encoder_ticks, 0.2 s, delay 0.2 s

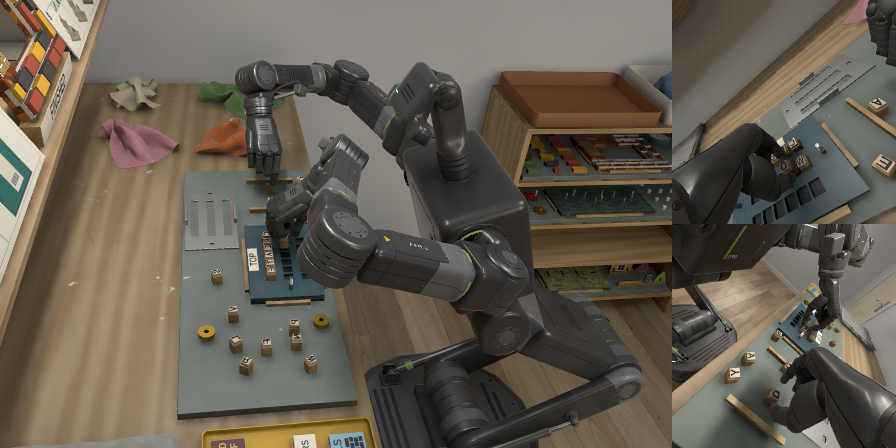R joints 121 72 -85 106 131 -85 -57, 441 -272 61, 0 0 -100, -10 99 0, 19, tips 15 23 124, 15 71 125, 7 43 74, -10 40 66, -22 39 60. L joints 132 12 -88 120 77 -95 106, 434 -39 58, 0 0 -100, -100 1 0, 4, tips 16 -34 124, 16 -62 125, 7 -45 63, -10 -42 56, -22 -42 51. Torso joints 94. Base. Camera 592 1049 894, -19 -79 -58, -98 18 8
3430,2865,1079,3259,3534,1078,1400,19,15,23,124,15,71,125,7,43,74,-10,40,66,-22,39,60,3547,2187,1044,3413,2929,964,3257,4,16,-34,124,16,-62,125,7,-45,63,-10,-42,56,-22,-42,51,94,0,0,2048

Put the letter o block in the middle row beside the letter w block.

3430,2865,1079,3259,3534,1078,1400,19,15,23,124,16,71,125,7,43,74,-10,40,65,-21,39,60,3539,2186,1038,3419,2919,969,3261,0,16,-46,121,17,-51,122,7,-45,63,-11,-42,56,-21,-41,52,94,0,0,2048
